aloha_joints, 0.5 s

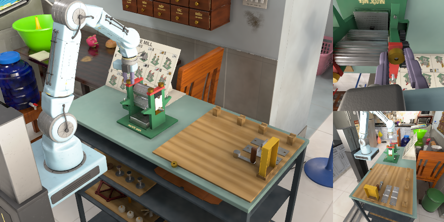R joints 5 13 7 117 -18 59 154, 462 8 212, 0 0 -100, -23 97 0, 25. Torso joints 544. Base. Camera -562 -1096 955, 64 57 -52, 65 -76 -3
[0.090, 0.229, 0.129, 2.038, -0.314, 1.026, 2.694, 0.34, 0.544, 0.000, 0.000, 0.000]

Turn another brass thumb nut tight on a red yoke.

[0.056, 0.222, 0.090, 2.047, -0.301, 1.023, 2.907, 0.00, 0.544, 0.000, 0.000, 0.000]
